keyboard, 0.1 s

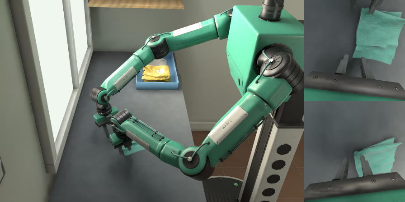R -158 961 1151, 22 97 -10, 84 -14 53, 32. L -89 961 1042, 2 97 23, 85 -14 51, 32. Base. Camera 1782, 2 55 83, 100 -3 0

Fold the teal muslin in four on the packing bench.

R> r1 L> r1
